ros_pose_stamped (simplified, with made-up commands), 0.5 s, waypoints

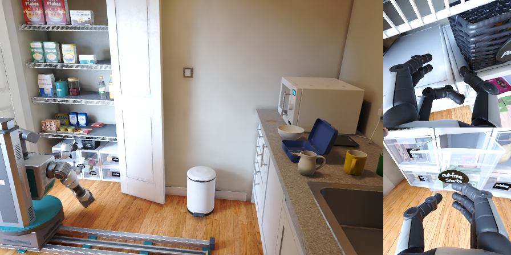R 646 -38 258, 92 22 -33, 24 -97 0, 19, tips 0 -19 145, 23 18 146, 0 17 146, -23 18 147. L 920 72 369, 93 -7 -36, -19 -93 -31, 55, tips 0 35 145, 23 -38 146, 0 -37 146, -23 22 98. Base. Camera -1568 -1333 1493, 94 9 -32, 10 -100 1
right_pose: {position: {x: 0.6457, y: -0.0384, z: 0.2577}, orientation: {x: -0.808, y: -0.098, z: -0.577, w: 0.069}}
right_gripper: {position: 0.0188}
right_thumb: {thumb_x: 0.0000, thumb_y: -0.0191, thumb_z: 0.1447}
right_index: {index_x: 0.0230, index_y: 0.0179, index_z: 0.1463}
right_middle: {middle_x: 0.0000, middle_y: 0.0174, middle_z: 0.1465}
right_ring: {ring_x: -0.0230, ring_y: 0.0175, ring_z: 0.1466}
left_pose: {position: {x: 0.9203, y: 0.0722, z: 0.3694}, orientation: {x: -0.806, y: 0.168, z: -0.562, w: 0.075}}
left_gripper: {position: 0.0549}
left_thumb: {thumb_x: 0.0000, thumb_y: 0.0351, thumb_z: 0.1453}
left_index: {index_x: 0.0230, index_y: -0.0377, index_z: 0.1465}
left_middle: {middle_x: 0.0000, middle_y: -0.0374, middle_z: 0.1464}
left_ring: {ring_x: -0.0230, ring_y: 0.0216, ring_z: 0.0978}
base: {forward: 0.0000, left: 0.0000, turn_left: 0.000}

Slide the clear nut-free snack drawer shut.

right_pose: {position: {x: 0.6565, y: -0.0384, z: 0.2573}, orientation: {x: -0.808, y: -0.098, z: -0.576, w: 0.069}}
right_gripper: {position: 0.0195}
right_thumb: {thumb_x: 0.0000, thumb_y: -0.0195, thumb_z: 0.1448}
right_index: {index_x: 0.0230, index_y: 0.0182, index_z: 0.1461}
right_middle: {middle_x: 0.0000, middle_y: 0.0171, middle_z: 0.1461}
right_ring: {ring_x: -0.0230, ring_y: 0.0173, ring_z: 0.1460}
left_pose: {position: {x: 0.9202, y: 0.0731, z: 0.3613}, orientation: {x: -0.806, y: 0.168, z: -0.562, w: 0.075}}
left_gripper: {position: 0.0606}
left_thumb: {thumb_x: 0.0000, thumb_y: 0.0421, thumb_z: 0.1447}
left_index: {index_x: 0.0230, index_y: -0.0380, index_z: 0.1462}
left_middle: {middle_x: 0.0000, middle_y: -0.0370, middle_z: 0.1467}
left_ring: {ring_x: -0.0230, ring_y: 0.0215, ring_z: 0.0981}
